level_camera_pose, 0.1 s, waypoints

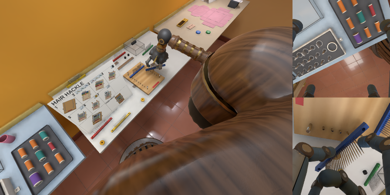R 81 659 680, -8 97 25, -32 -26 91, 0, tips 0 -30 178, 59 0 181, 0 -26 114, -59 0 181. L -726 430 -99, 0 100 0, 44 0 90, 195, tips 0 110 179, 110 0 179, 0 -110 179, -110 0 179. Base. Camera 766, 0 88 48, 100 0 0
R520665420492597525468474591000t500500500i500500500m500500500r500500500 L318608225500600500544500590195t500500500i500500500m500500500r500500500 B500500500

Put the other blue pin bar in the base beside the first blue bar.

R506665416486597521448475582000i489500498r511500498 L318608225500600500545500590195
